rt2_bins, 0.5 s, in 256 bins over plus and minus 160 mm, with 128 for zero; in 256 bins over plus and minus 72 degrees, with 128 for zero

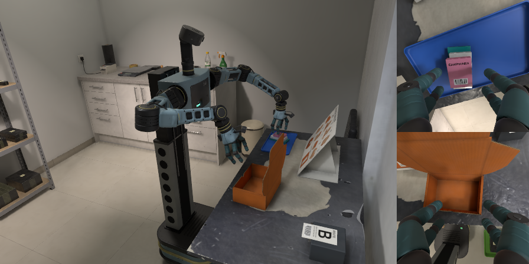R 420 -216 227, 41 14 -90, 6 -99 -12, 69, tips 18 -43 131, 19 43 131, -19 43 131, -19 -43 131. L 437 424 85, 0 0 -100, -30 -95 0, 71, tips 19 43 131, 19 -43 131, -19 -43 131, -19 43 131. Base. Camera 837 -1270 856, -46 79 -41, 87 48 -7

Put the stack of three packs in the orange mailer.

0 128 128 128 128 128 128 98 128 128 128 128 128 128 128 128 128 128 128 128 128 128 86 128 128 130 93 128 128 128 128 128 128 128 128 128 128 128 128 128 128 128
